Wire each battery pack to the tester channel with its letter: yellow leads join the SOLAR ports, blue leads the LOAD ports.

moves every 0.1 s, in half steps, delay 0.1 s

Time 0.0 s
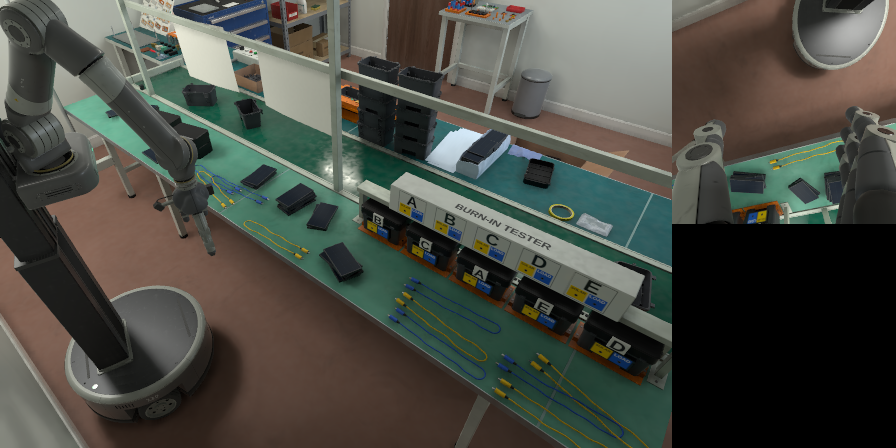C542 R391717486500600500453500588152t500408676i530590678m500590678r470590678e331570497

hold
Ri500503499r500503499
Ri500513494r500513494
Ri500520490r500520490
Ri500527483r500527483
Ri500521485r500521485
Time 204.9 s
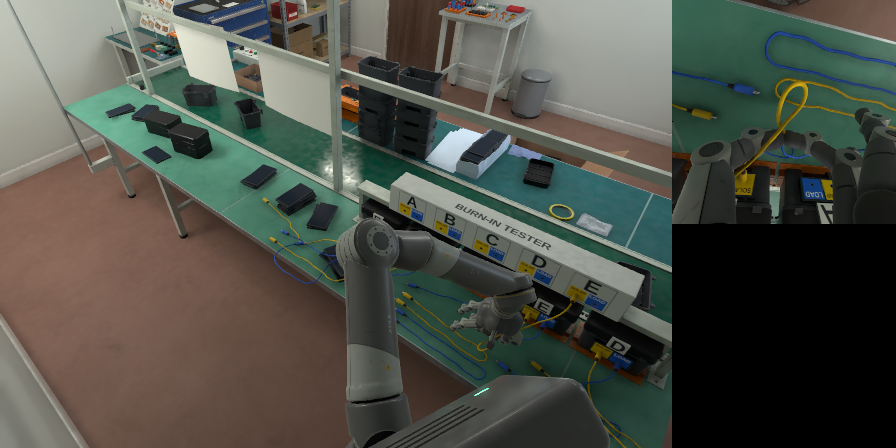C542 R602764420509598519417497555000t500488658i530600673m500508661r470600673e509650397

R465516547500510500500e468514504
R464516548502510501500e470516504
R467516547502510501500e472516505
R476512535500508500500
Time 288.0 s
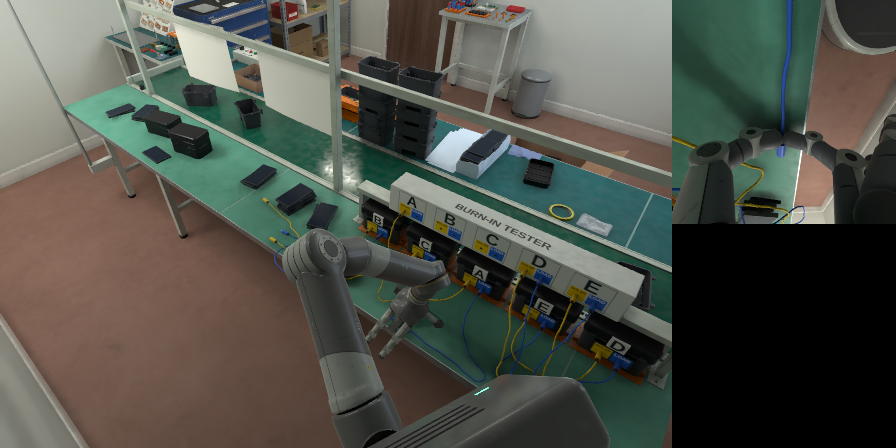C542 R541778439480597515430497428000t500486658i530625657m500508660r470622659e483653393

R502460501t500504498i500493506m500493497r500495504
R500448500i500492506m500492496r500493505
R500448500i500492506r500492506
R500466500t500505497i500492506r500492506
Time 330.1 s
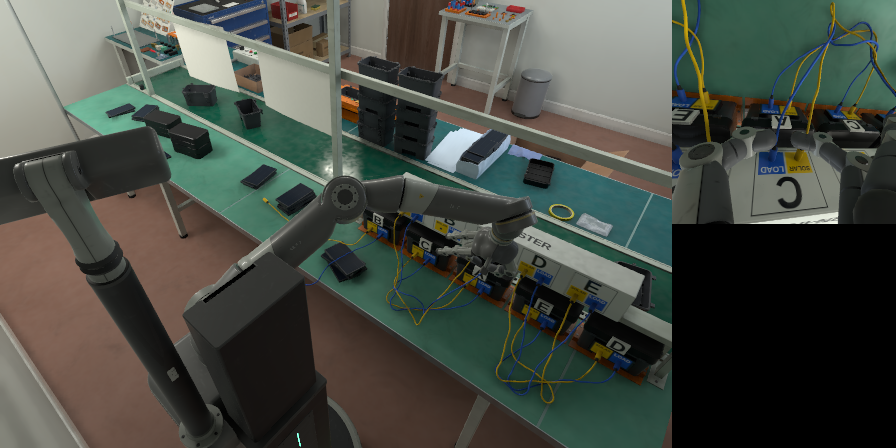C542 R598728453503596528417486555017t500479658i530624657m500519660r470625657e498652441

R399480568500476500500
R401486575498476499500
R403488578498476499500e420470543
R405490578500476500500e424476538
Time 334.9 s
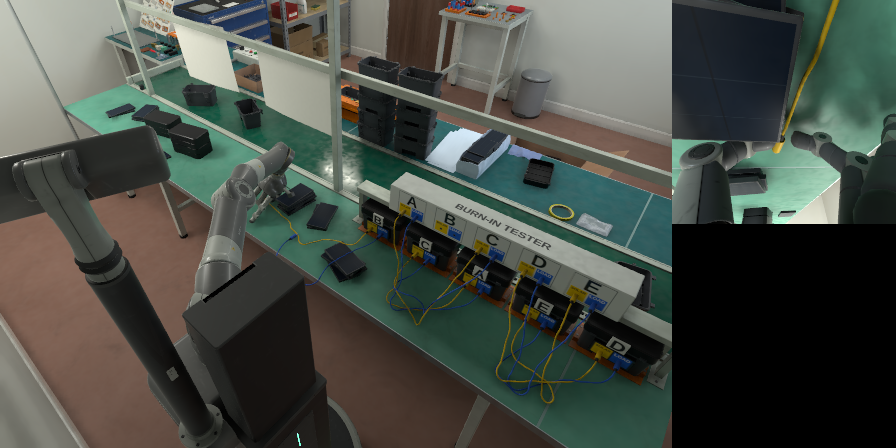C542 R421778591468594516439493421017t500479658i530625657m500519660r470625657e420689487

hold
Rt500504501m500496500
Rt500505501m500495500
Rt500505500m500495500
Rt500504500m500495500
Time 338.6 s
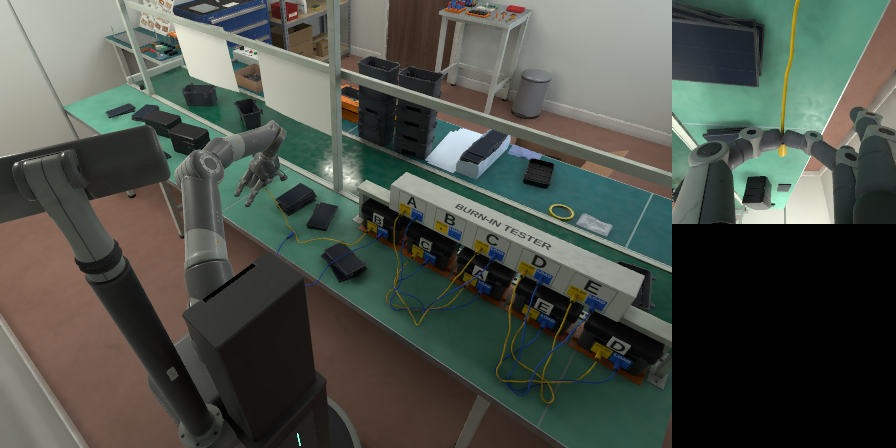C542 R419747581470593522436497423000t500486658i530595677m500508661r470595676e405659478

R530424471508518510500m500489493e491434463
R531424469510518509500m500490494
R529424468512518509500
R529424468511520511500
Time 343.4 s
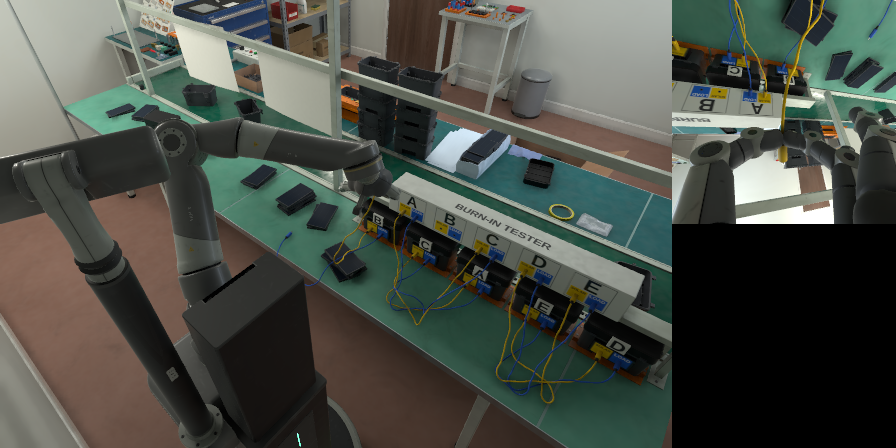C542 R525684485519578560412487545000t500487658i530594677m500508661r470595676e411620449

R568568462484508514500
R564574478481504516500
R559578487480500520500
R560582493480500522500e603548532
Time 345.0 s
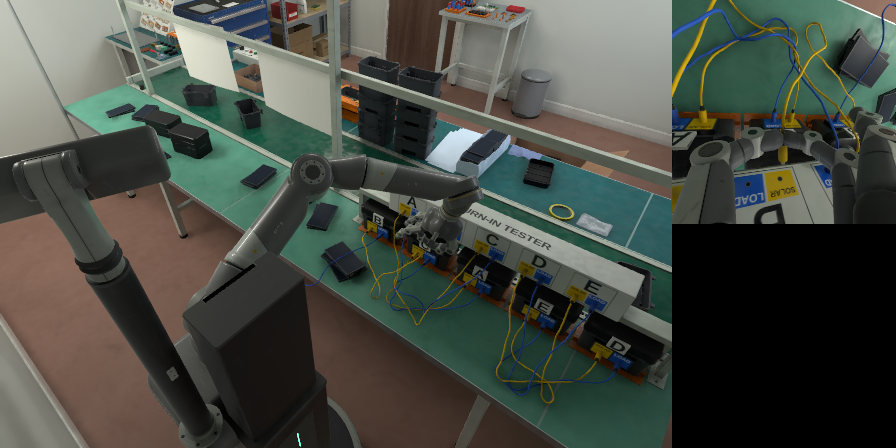C542 R566734482485595526420473554000t500487659i530593677m500508661r470594677e479651459

Ri500501500
Rr500501499
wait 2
R511494507495498503500
R519490515492498506500
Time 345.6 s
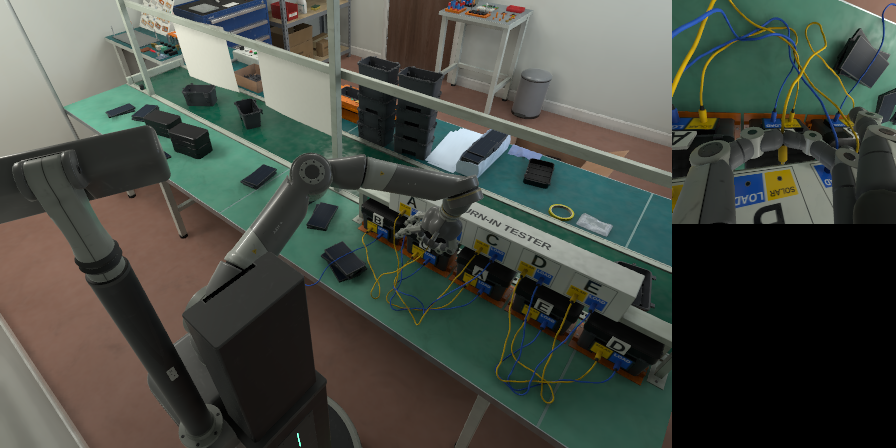C542 R566734482485595526420473554000t500487659i530594677m500508661r470594676e479651459

R522492520492498506500
R520492518495498505500
R515498514497498503500
R507506514
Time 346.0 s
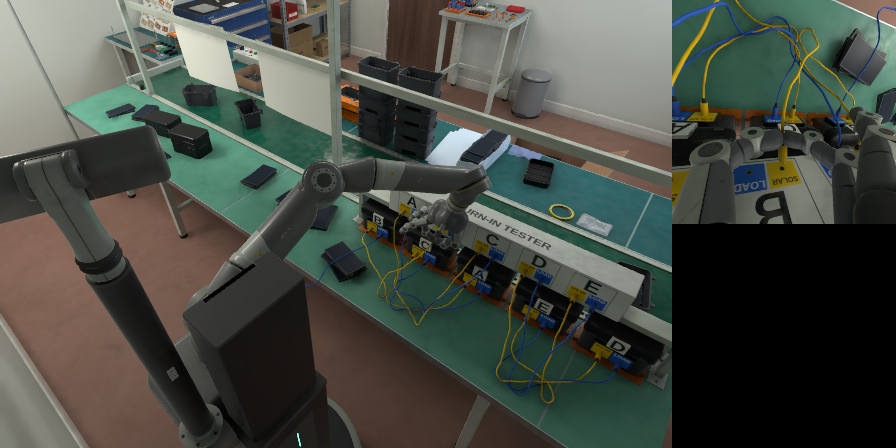C542 R570732486480596520420472554000t500487659i530594677m500508661r470594676e487655456

R504510516
R504512516
R505508512
R506498510t500505497i500502499m500492495r500501500
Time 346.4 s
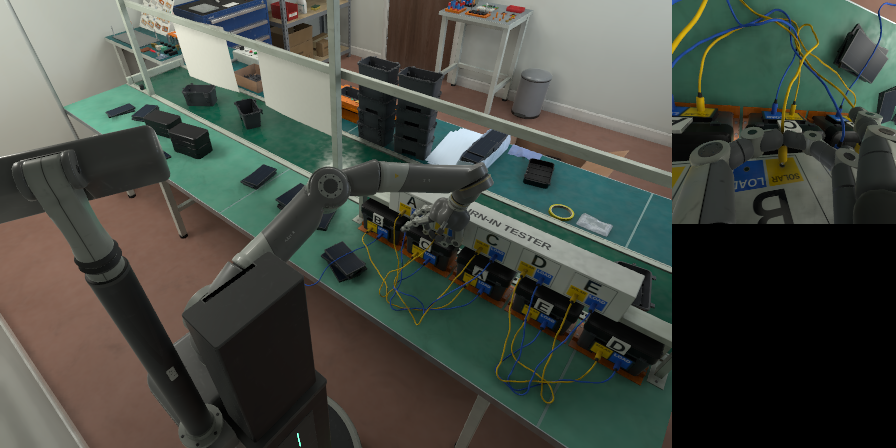C542 R571734488479596519420472554000t500487659i530594677m500508661r470595676e489658455

R501492513t500504498i500508496m500493496r500506497
R496488514i500512493r500510495
R499488518t500505497i500512493m500492495r500511494
R507490519i500509495m500491495
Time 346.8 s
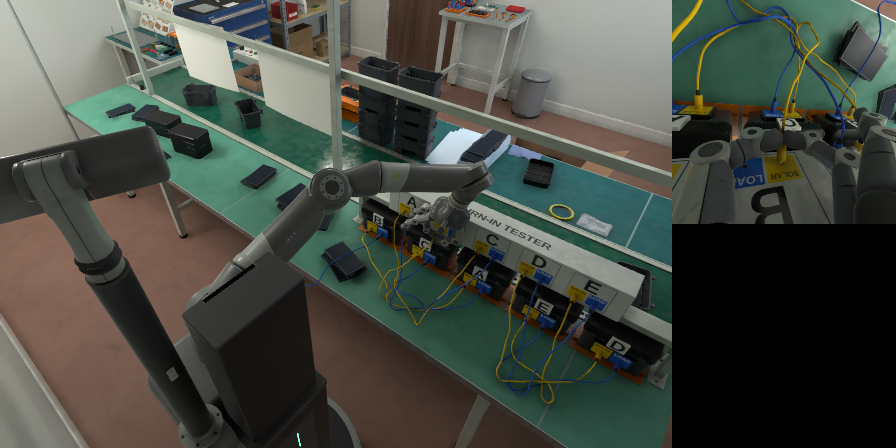C542 R571733490479596519420472554000t500486659i530601673m500508661r470601673e490658455

R511494520t500507495m500490494r500505497
R509496519
R506496516t500508495m500489493r500501499
Ri500499501m500488493r500499500
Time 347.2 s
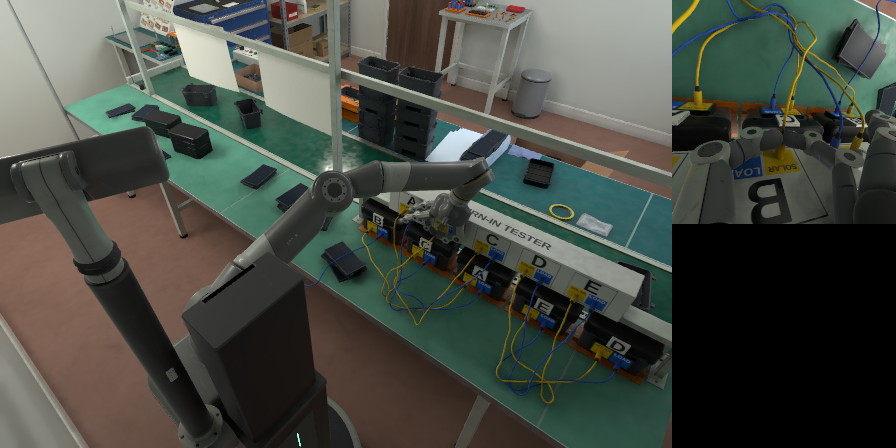C542 R572732491479596519421472554000t500486660i530610668m500508661r470609669e492660454

hold
Rt500509494i500497502m500487492r500498501
R506496516502500499500t500510494i500498501m500486491r500498502
hold
Rt500511493i500497501m500484490r500497502
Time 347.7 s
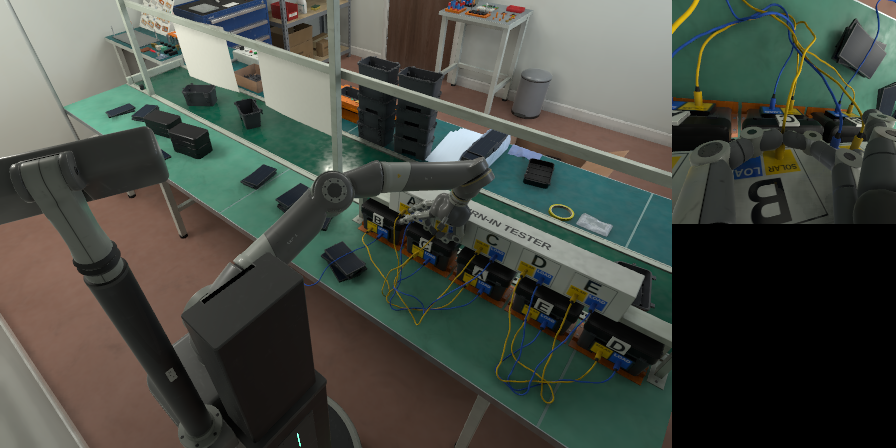C542 R572732492479596519421472554000t500486660i530607670m500508661r470607670e492660454

R502498507i500496502r500496502
R496500499t500509494i500497501m500487492r500497501
R497502497t500503498i500501500m500495497r500501500
R497500497t500499500i500503499m500501500r500503498
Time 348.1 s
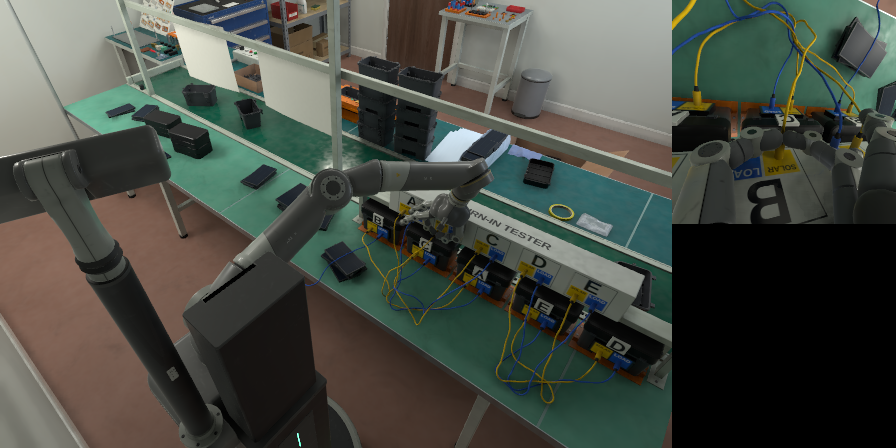C542 R572733492480596520421472554000t500486660i530604672m500508661r470603672e490659454

Rt500498500i500503499m500502500
Rt500496500m500504500
Rt500493500i500505497m500509500r500506497
Rt500494499i500511492m500510499r500510494
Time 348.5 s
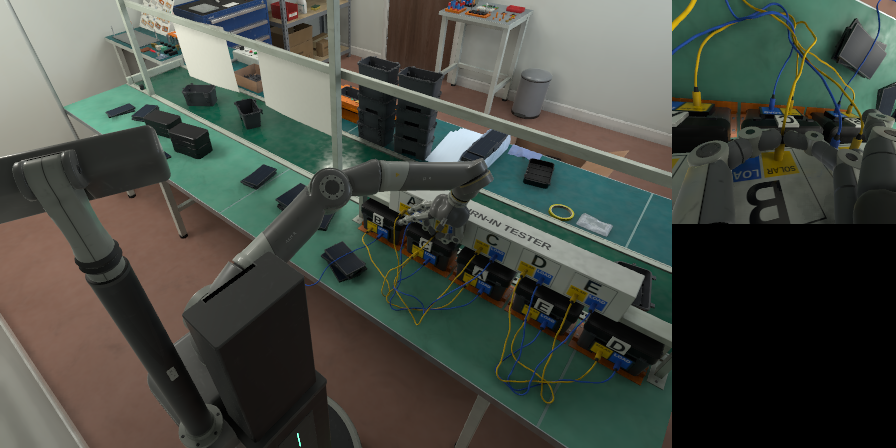C542 R572733491480596520421472554004t500484660i530608670m500510661r470606670e490658455

Ri500512491m500507499r500512492
Rt500499499i500511491r500511491
Rt500500499i500507494r500508493
Ri500505496r500505495
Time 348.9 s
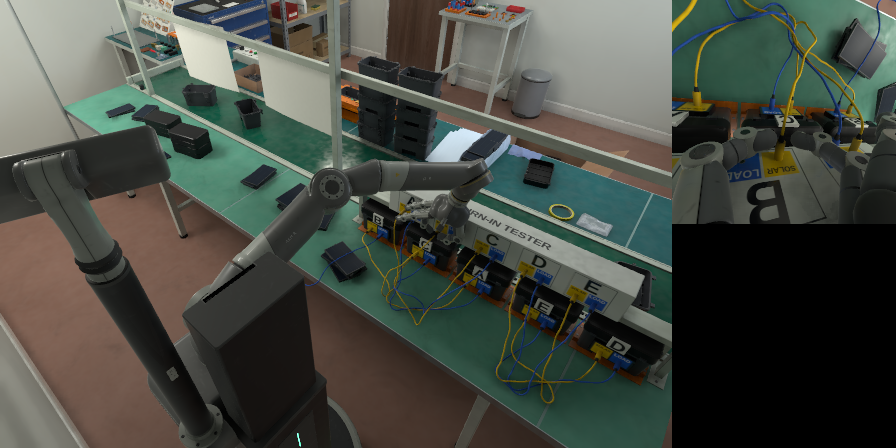C542 R572733491480596520420472554016t500479658i530621660m500519660r470620661e490658455

Rr500503497
Ri500501499
hold
Ri500501499r500501500
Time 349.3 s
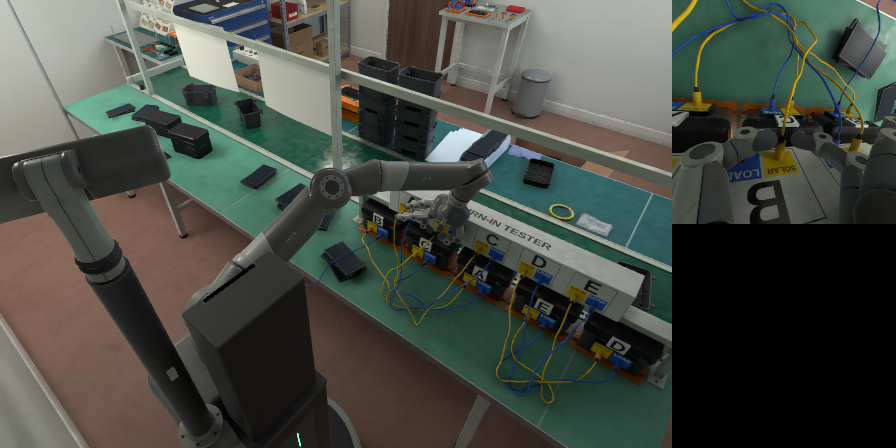C542 R572733491480596520420472554016t500479658i530623658m500519660r470624657e490658455

R499498498
R487494486i500504496
R476488473i500503497
R461474461
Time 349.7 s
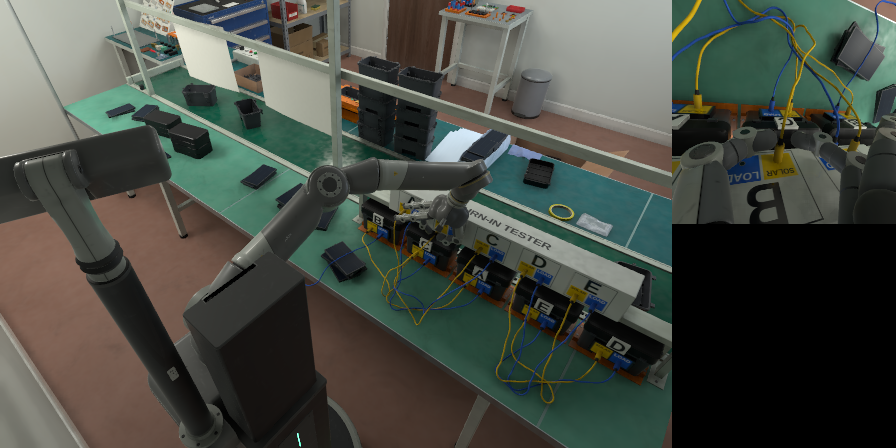C542 R570732489480596520421472554016t500479658i530623659m500519660r470625657e488657455

R447462459
R424460484501502496500
R403466514500504494500
R391474537500504494500
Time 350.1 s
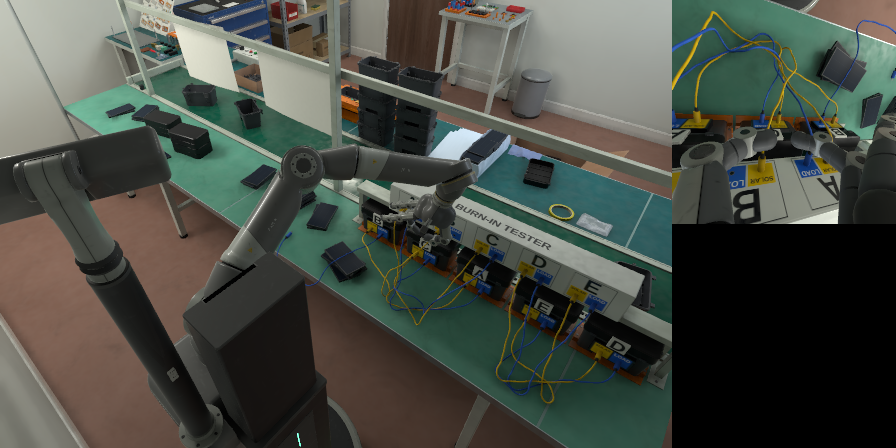C542 R556724484482596521421473555016t500479658i530623659m500519660r470625657e474645459

R390480547502502492500e377464527
R394488550502502492500
R393492552502504492500
R394494550502504492500
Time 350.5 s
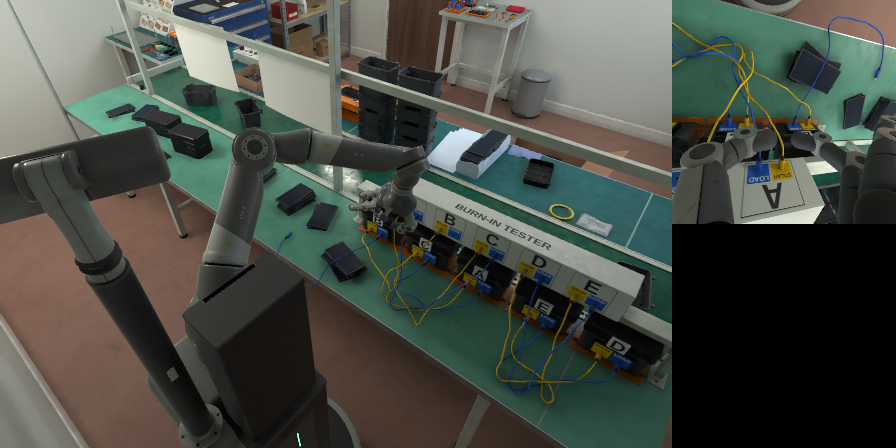C542 R532721494489597524420477556016t500479658i530623659m500519660r470625657e447636464

R394498548502502492500
R394500550502502492500e388494495
R394504550502504492500
R394510550502504492500
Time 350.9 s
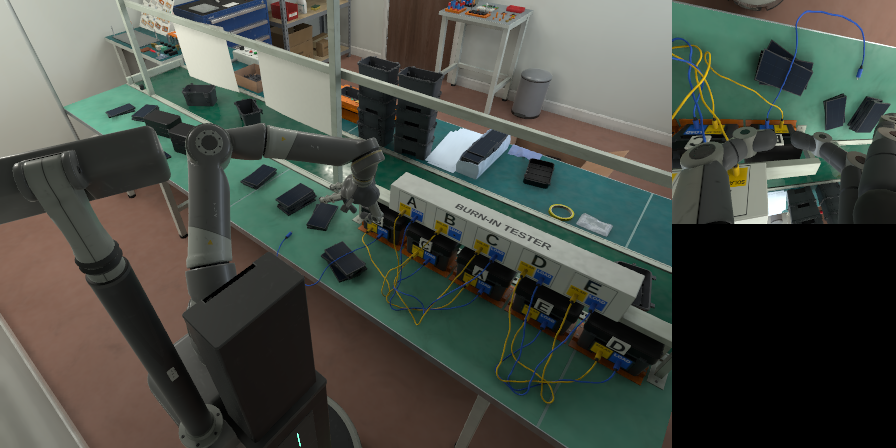C542 R508720505497597526421482558016t500479658i530623659m500519660r470625657e421632464

R396518549502502492500
R398530549502502492500
R400540548502502492500e408532488
R405552545502502492500
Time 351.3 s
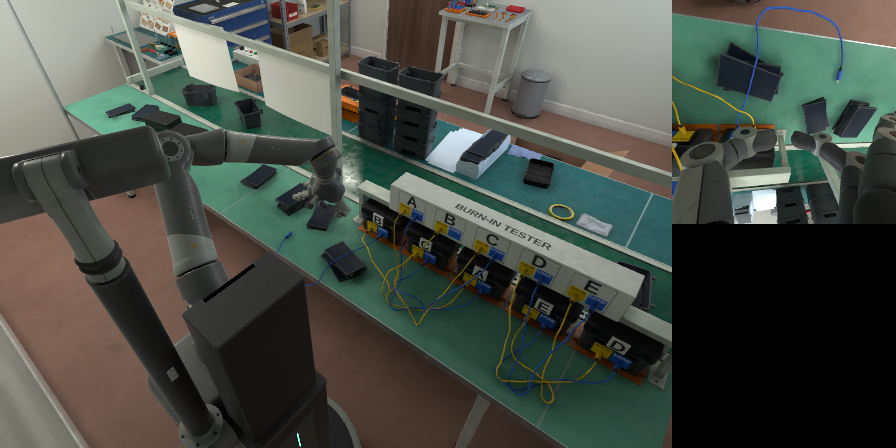C542 R485726516504596528421486560016t500479658i530623659m500519660r470625657e397634460

R410562542502502492500
R415568541503502495500
R419572539503502495500
R419574539502502492500e438558494
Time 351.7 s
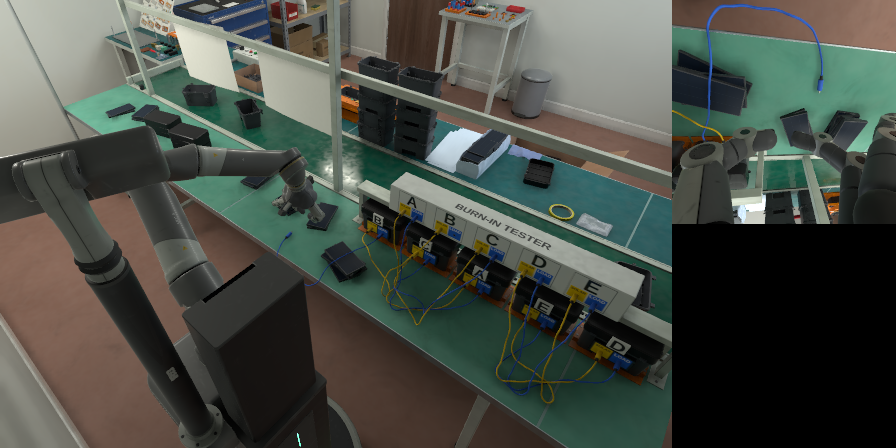C542 R465740526509595529422489561016t500479658i530623659m500519660r470625657e380643457

R420574537502500492500e440560492
R430566531503500495500e453550492
R446552525503502497500
R464534517
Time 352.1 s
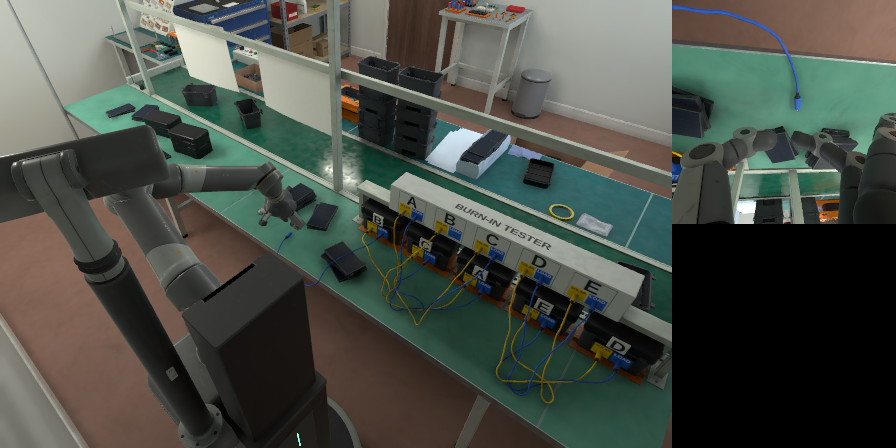C542 R449755533515594530422492562016t500479658i530623659m500519660r470625657e367655455

R479518509501500498500
R493506504
R498500501
hold
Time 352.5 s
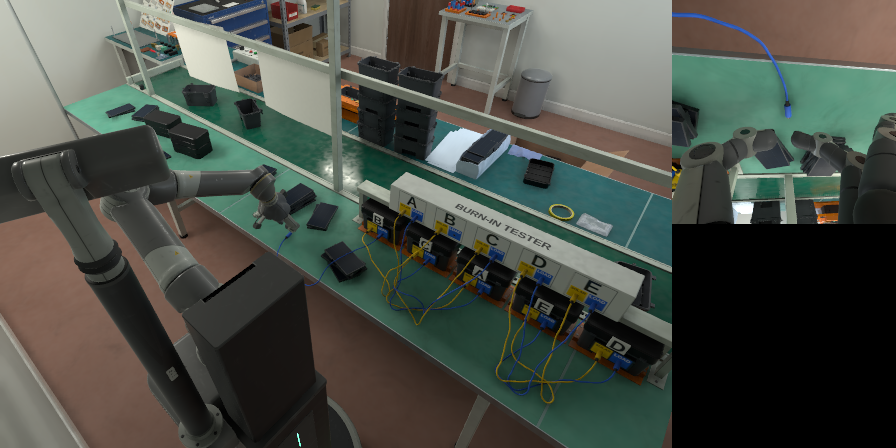C542 R445759536516594530422493563016t500479658i530623659m500519660r470625657e364659455

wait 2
R498520501500492500500
R493542504500484500500
R490562506502480501500
R491570504502482501500e503538519
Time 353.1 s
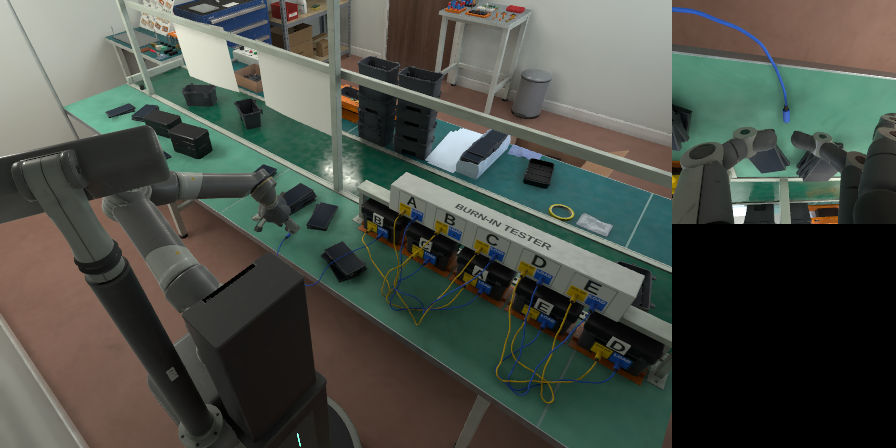C542 R444764536514594531419493558016t500479658i530623659m500519660r470625657e364661456

R494560500500488500500
R498544501
R500526500
R501518498
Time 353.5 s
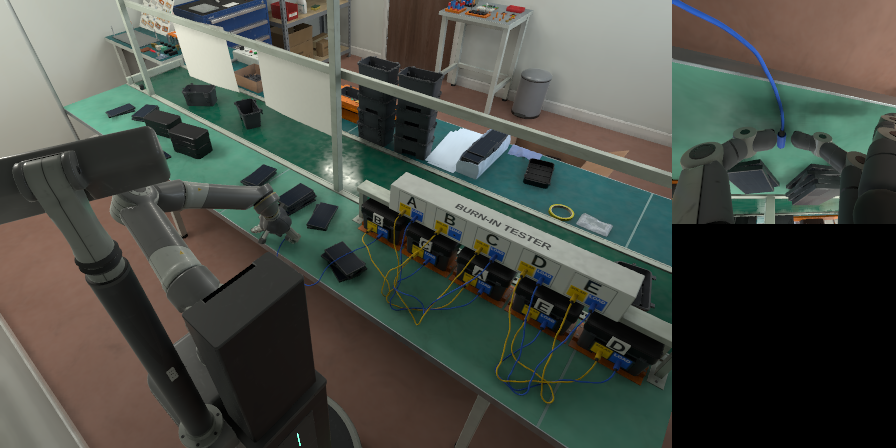C542 R443777537511594533414493550016t500479658i530623659m500519660r470625657e365668460

hold
hold
hold
Rt500504501i500502498m500495500
hold
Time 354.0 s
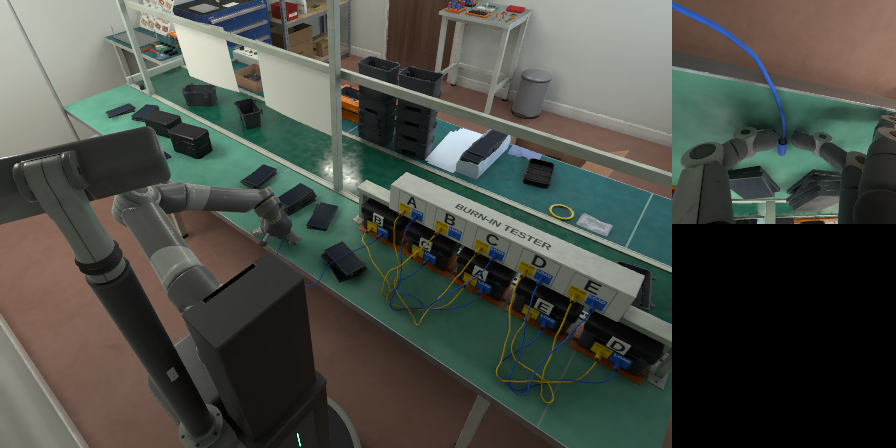C542 R443779537511594533414493550016t500480657i530623659m500519660r470625657e365669460

Rm500495500
Rt500504500m500495500
Rt500504500m500495500
Rt500504500m500495500
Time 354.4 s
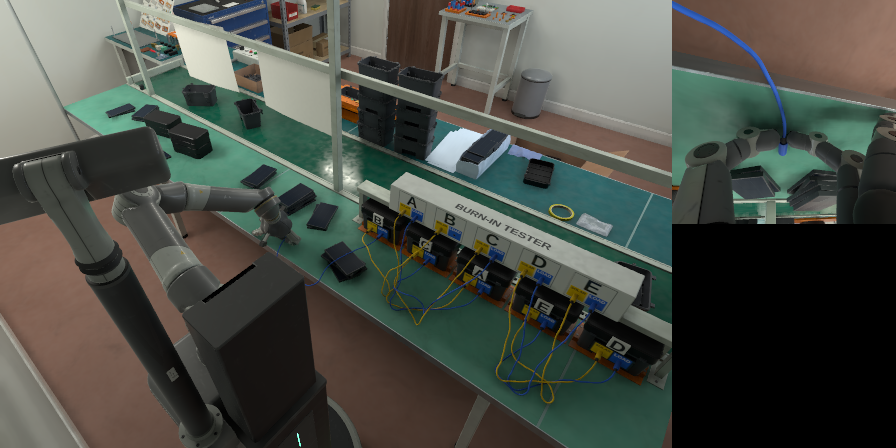C542 R443779537511594533414493550007t500483658i530622660m500513660r470625657e365669460

Rt500504500m500495500
Rt500504500m500495500
R498498501t500501499m500496498
R498490501t500506496i500500499m500489493r500497503
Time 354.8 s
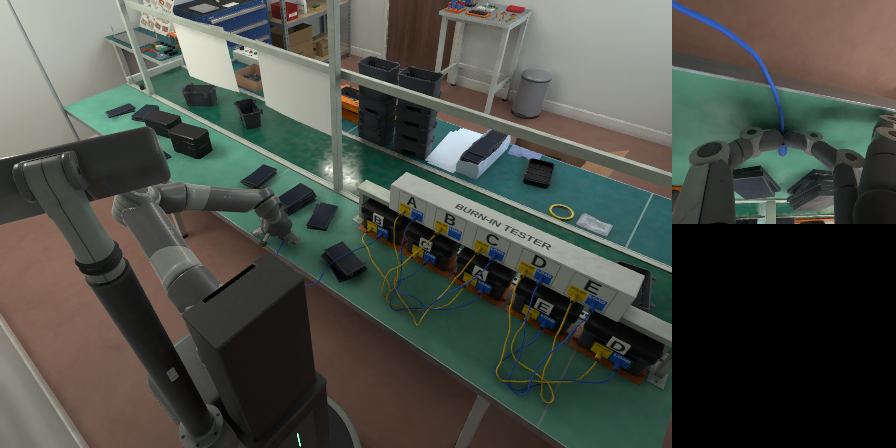C542 R443779536511594533414493550000t500486658i530622660m500509661r470625657e365669460

R500478500t500511493i500496503m500482488r500493506
R500470500501500498500t500508495i500493506m500487492r500491508
R500460500t500506497i500494505m500490494r500492506
R500448500497500495500i500495503r500492506e490480483
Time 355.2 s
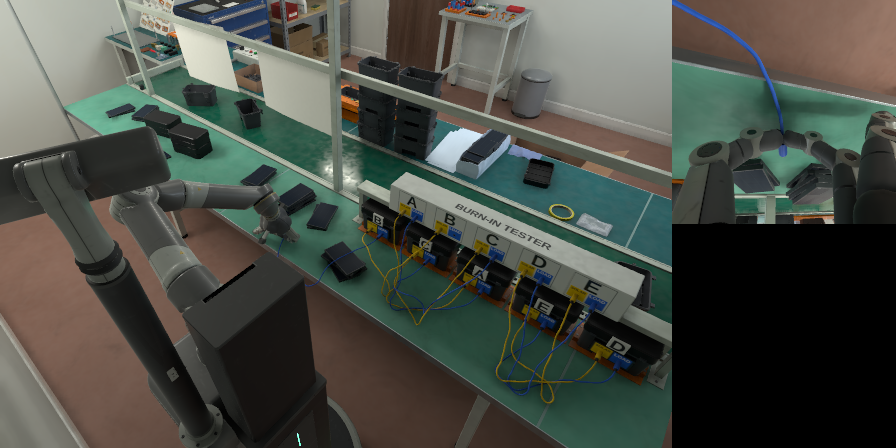C542 R443774537511594533414493550000t500486658i530614666m500509661r470619662e365666459

R502448501i500496503r500493505e488484482
R498466501499500498500t500507496i500498501m500489493
R499484502m500490494
Rr500501499
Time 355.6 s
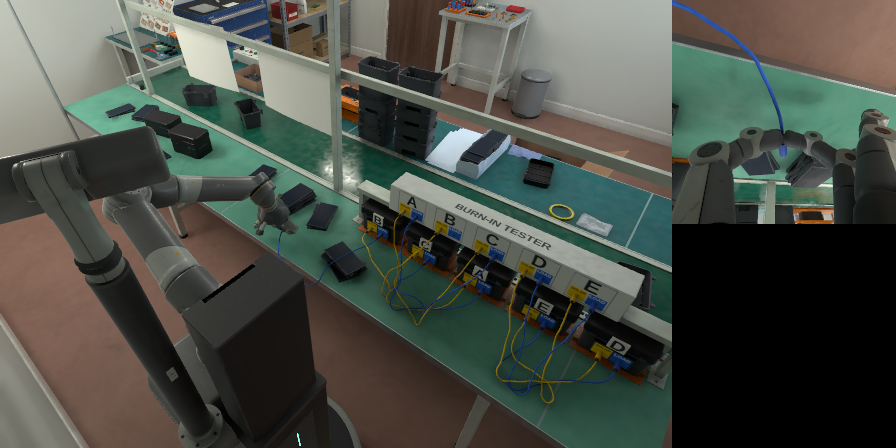C542 R443765537514594532413496550000t500486658i530607671m500509661r470607671e363663456

Ri500497502
Ri500495503
hold
hold
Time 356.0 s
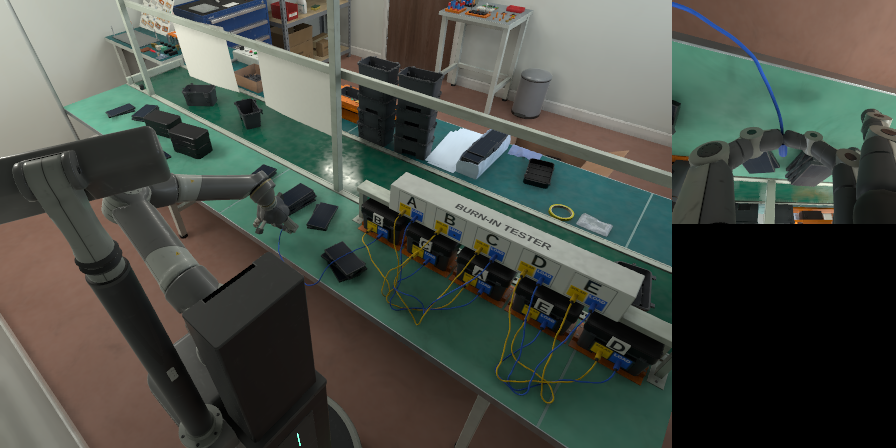C542 R443764537514594532413496550000t500486658i530605672m500509661r470603673e363662456

R504478491503502497500
R511454480507504496500i500498501
R514428471512506493500
R520408464515508490500e468466442
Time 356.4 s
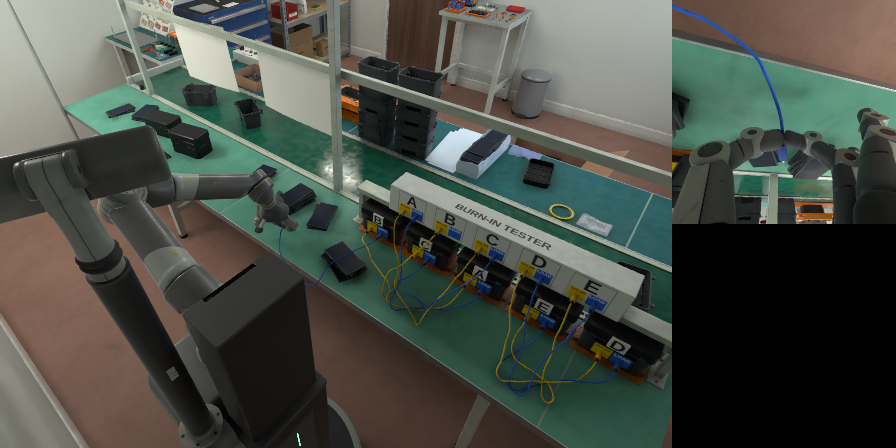C542 R444759535516593534414496551000t500487658i530603673m500508661r470603674e362659452

R523398459518508488500i500498501m500490494e466468435
R524394457518508488500i500499500m500489493r500506496e468470432
R526392455516508486500t500507496m500488493r500507495e469476430
R526392457516508486500e468484432
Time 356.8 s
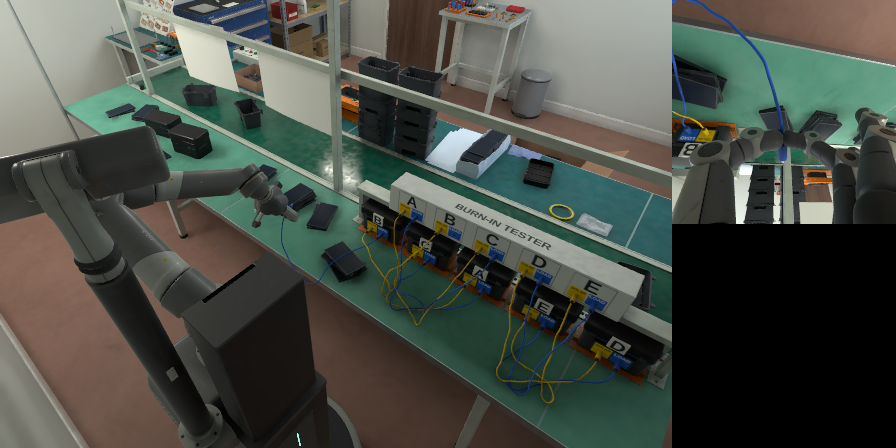C542 R449737526525586545417496555000t500487658i530600674m500508661r470603673e355651438

R528392458518508486500t500508495m500487492r500508495e473490439
R534394459516508488500i500501499m500486491e478492449
R543396464513506489500t500509495m500485491r500507495e492488467
R552398466511504490500m500485490e505482483
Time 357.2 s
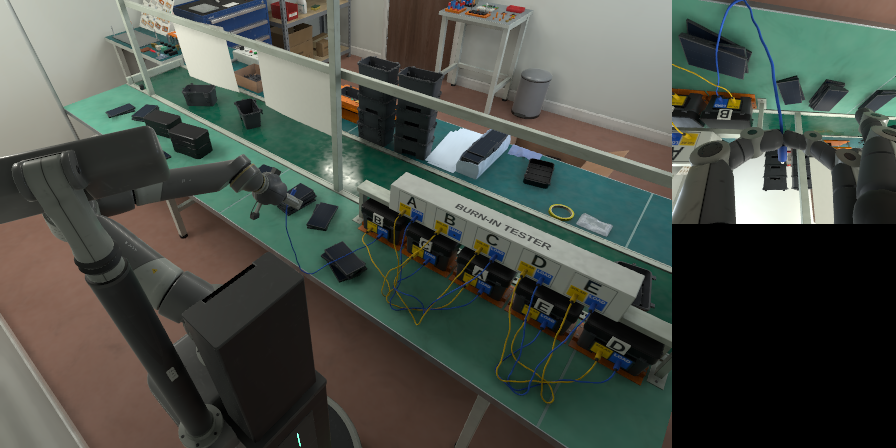C542 R456712517536576554420496559000t500487658i530601674m500508661r470608670e350647425

R560402468508504492500t500510494m500484490
R564404469508502494500i500499500m500483489r500503498
R566404470508500494500i500498501r500503498
R566404470508502494500t500511493m500482488
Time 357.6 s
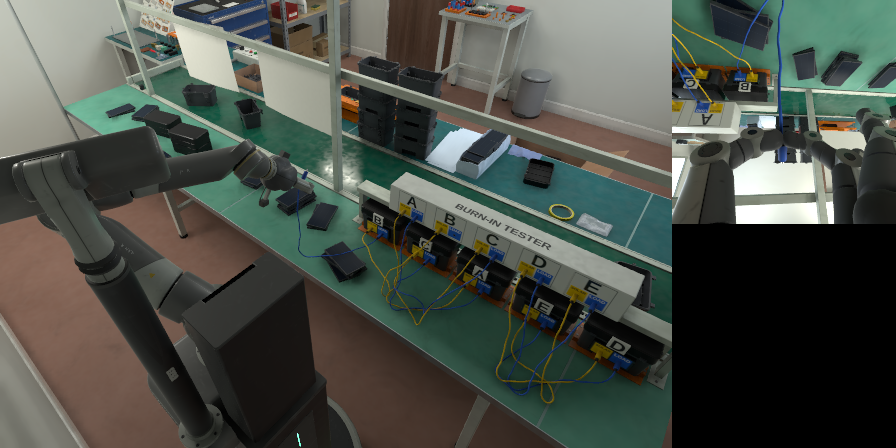C542 R468690510541570559421495561000t500487658i530601673m500508661r470608671e353641422

R565404472508502494500i500498501m500481488r500501499
R568408470507500496500t500512493i500497502m500481487
R578422463507500498500i500497502m500480487r500500499
R587446455i500497502r500501499
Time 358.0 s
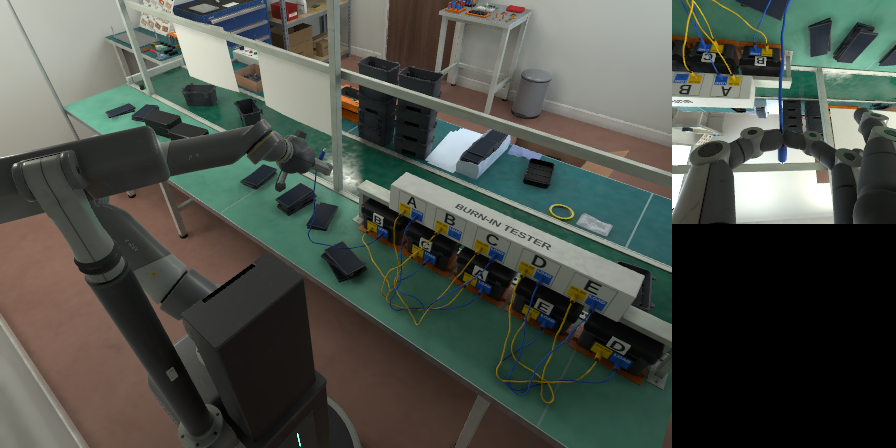C542 R483669503543565563420495560000t500487658i530598674m500508661r470607671e362631423

R591488452499500504500t500512492
R594528448496498509500i500498501
R595548447493496511500
R591556446491496512500
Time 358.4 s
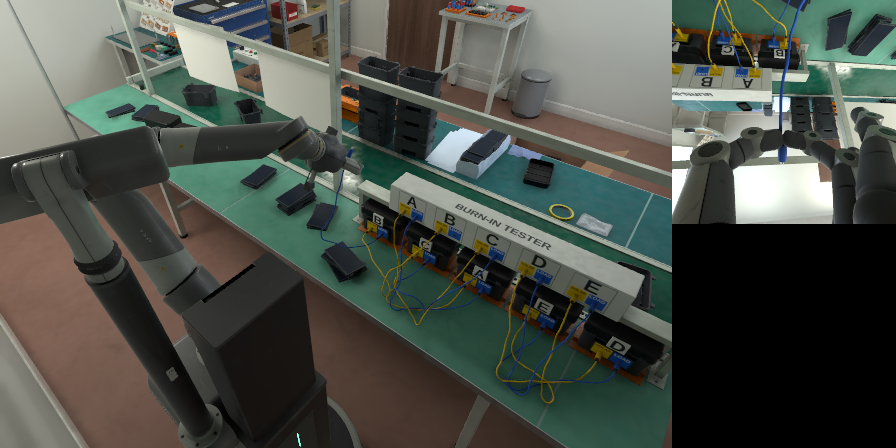C542 R504665492540567563420492560000t500487658i530596676m500508661r470603673e380618425

R587556446491498512500
R584552450491498510500
R569544458494498509500
R554534469494498507500
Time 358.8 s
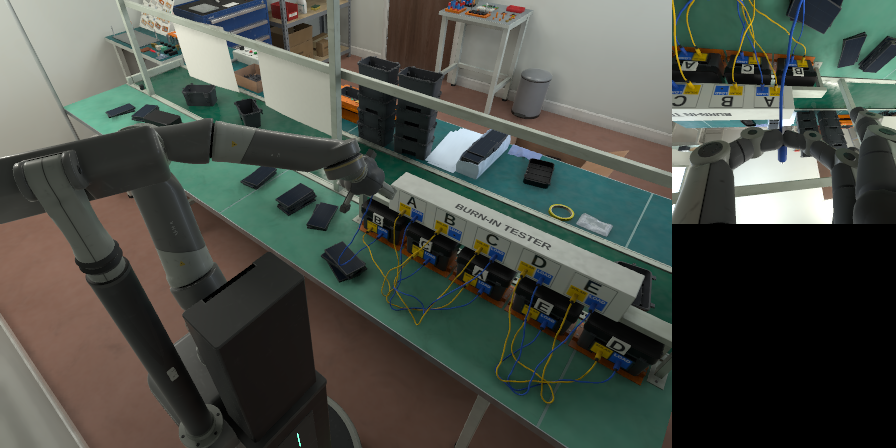C542 R523678480532574559419489557000t500487658i530595676m500508661r470603674e406606423

R542530474495500505500
R542528476495500505500e565484466
R537528479495498505500
R532524482495500505500e545498493
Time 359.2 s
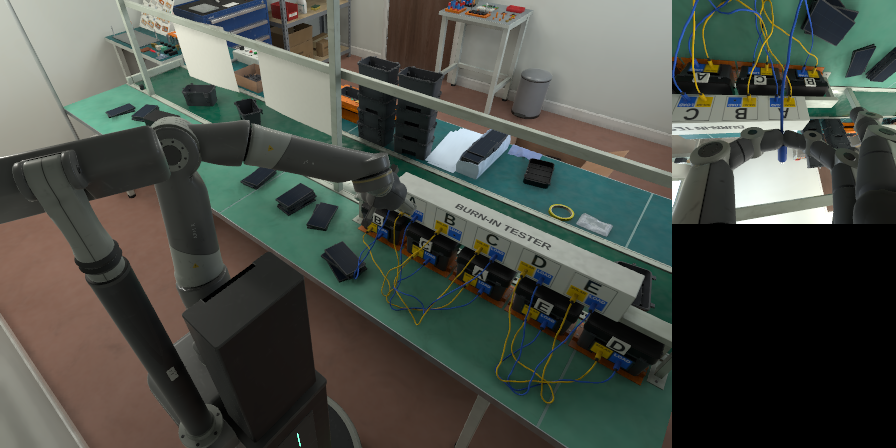C542 R534685474527578557419487557000t500487658i530595676m500507661r470603674e423602416

R524524486495500503500e530508527
R524528488495498503500t500512493i500499500m500481488r500505497e527514546
R526528486495500505500t500508495i500498500m500486491e529520555
R529528485495500505500t500506496m500490494e530524560
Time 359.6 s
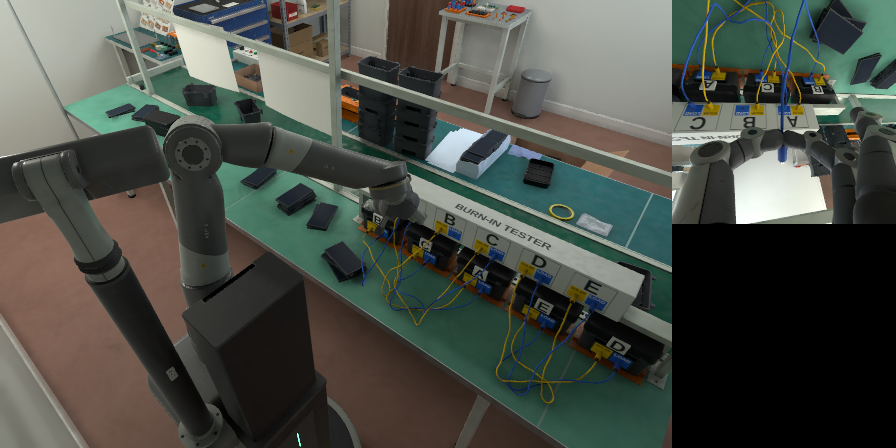C542 R540691470524581554418486556000t500487658i530594677m500508661r470603673e432603420

R533546486490498506500e543534573
R540566484487498509500i500501500e561544574
R548578484485498510500
R557586488483496510500
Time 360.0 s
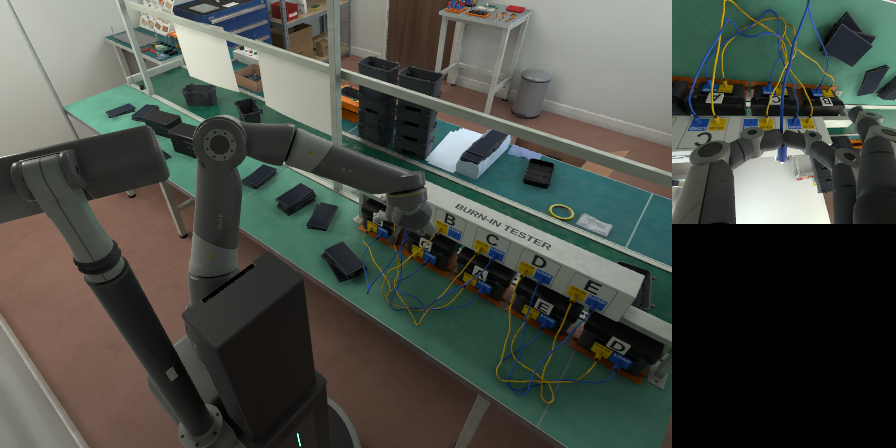C542 R548702467518586548418486556000t500487658i530593677m500508661r470607671e442610435

R567592497482496512500t500507496m500488493
R575596505482498512500t500509495i500501500m500486492
R574588516483498510500t500510494m500485490e594578535
R563566527488498507500t500511494m500483489
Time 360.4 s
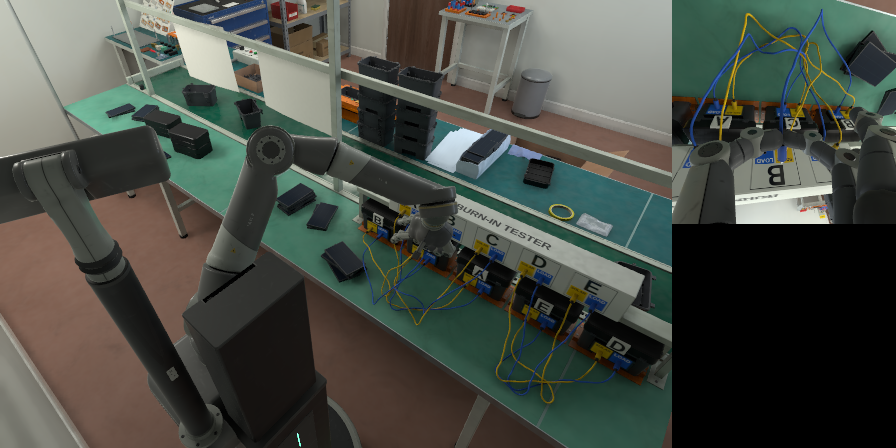C542 R562722466508593537418485556000t500487658i530594677m500507661r470607671e463626448

R551544534t500512492m500481487
R532524529t500513492m500480486
R516508519501500498500i500499500
R506498508t500512492m500480487
